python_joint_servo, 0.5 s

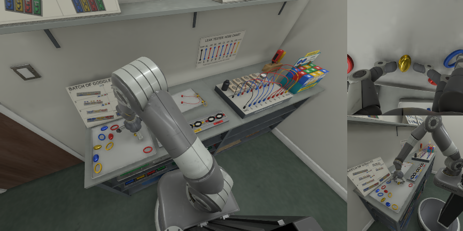R joints -39 35 -8 110 -1 36 -6, 509 281 833, 6 3 -100, 92 38 7, 37, tips 0 -31 158, 30 124 157, 0 29 161, -30 125 157. Torso joints 730. Base. Camera 14 139 1593, 61 -15 -78, -24 -97 0
arm.servo_j([-0.684, 0.618, -0.146, 1.923, -0.015, 0.632, -0.108])
arm.gripper.move(0.037)
arm.move_thumb(0.000, -0.031, 0.158)
arm.move_index(0.030, 0.124, 0.157)
arm.move_middle(0.000, 0.029, 0.161)
arm.move_ring(-0.030, 0.125, 0.157)
torso.move(0.730)
base.move(0.000, 0.000, 0.000)

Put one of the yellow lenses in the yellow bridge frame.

arm.gripper.move(0.020)
arm.move_thumb(0.000, -0.024, 0.158)
arm.move_index(0.030, 0.124, 0.158)
arm.move_middle(0.000, 0.018, 0.161)
base.move(0.000, 0.000, 0.001)
